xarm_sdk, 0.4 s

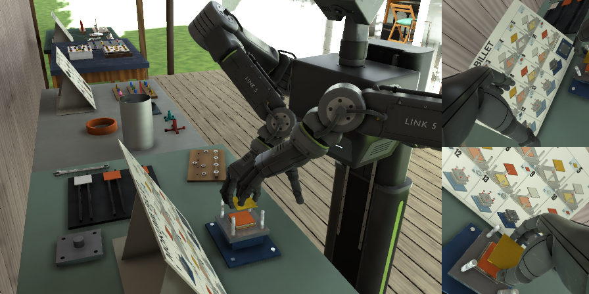R 387 19 114, 1 0 -100, 98 -21 1, 47, tips 13 8 105, 20 68 106, 6 67 106, -9 34 52, -18 33 47. L 458 201 243, 0 0 -100, -77 64 0, 81, tips 13 10 103, 18 -89 104, 3 -90 105, -11 -90 102, -24 -88 86. Base. Camera 854 658 619, -49 -76 -42, -84 54 0
right.set_servo_cartesian([387.5, 19.5, 113.6, 179.7, 0.1, 78.0])
right.set_gripper_position(501)
right.move_thumb(12.6, 7.7, 104.9)
right.move_index(20.3, 68.3, 105.5)
right.move_middle(5.9, 67.3, 105.8)
right.move_ring(-8.7, 34.3, 51.7)
right.move_little(-18.2, 33.2, 46.7)
left.set_servo_cartesian([457.9, 200.8, 243.0, -179.9, 0.0, -129.8])
left.set_gripper_position(850)
left.move_thumb(12.6, 10.3, 103.3)
left.move_index(17.7, -89.1, 104.2)
left.move_middle(3.4, -89.5, 105.2)
left.move_ring(-10.5, -90.1, 102.1)
left.move_little(-23.7, -87.9, 85.7)
base.move(0.0, 0.0, 0.0)

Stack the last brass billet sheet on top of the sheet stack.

right.set_servo_cartesian([389.4, 18.5, 91.6, 180.1, -0.2, 78.0])
right.set_gripper_position(347)
right.move_thumb(12.5, 11.7, 104.9)
right.move_index(20.2, 67.5, 105.5)
right.move_middle(5.8, 64.4, 105.3)
right.move_ring(-8.9, 34.5, 51.6)
right.move_little(-18.0, 33.2, 46.6)
left.set_servo_cartesian([458.0, 200.9, 242.9, -179.9, 0.0, -129.8])
base.move(0.0, 0.1, 0.0)
